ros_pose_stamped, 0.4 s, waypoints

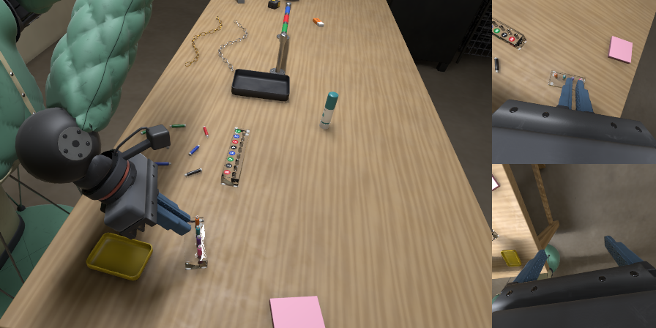R 603 -652 1020, 0 0 -100, 0 -100 0, 110. L 610 -307 905, 63 14 -76, 23 -97 1, 8. Camera 692 -641 1349, 1 74 -68, 99 7 9
right_pose: {position: {x: 0.6026, y: -0.6520, z: 1.0204}, orientation: {x: -1.000, y: 0.000, z: 0.001, w: 0.001}}
right_gripper: {position: 0.1100}
left_pose: {position: {x: 0.6104, y: -0.3069, z: 0.9046}, orientation: {x: -0.933, y: -0.110, z: -0.341, w: 0.035}}
left_gripper: {position: 0.0084}

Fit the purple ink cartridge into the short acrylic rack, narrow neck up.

right_pose: {position: {x: 0.6033, y: -0.6520, z: 1.0199}, orientation: {x: -1.000, y: 0.000, z: 0.000, w: 0.000}}
left_pose: {position: {x: 0.6024, y: -0.3082, z: 0.9273}, orientation: {x: -0.933, y: -0.109, z: -0.340, w: 0.036}}
left_gripper: {position: 0.0484}
